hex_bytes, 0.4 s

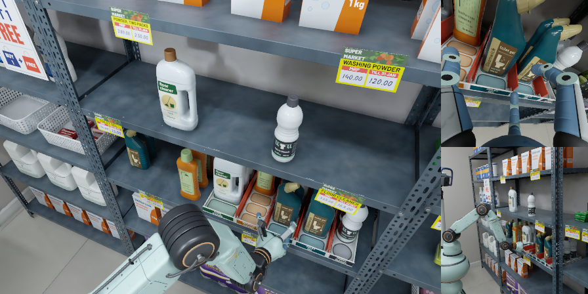R 216 957 597, 57 26 78, 80 0 -59, 104, tips 0 -98 138, 35 21 146, -36 20 146. Base. Camera 1071, 0 69 72, 100 0 0

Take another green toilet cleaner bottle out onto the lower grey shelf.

87F7D59AE82E8067F5443800800800800800800800800800800800800
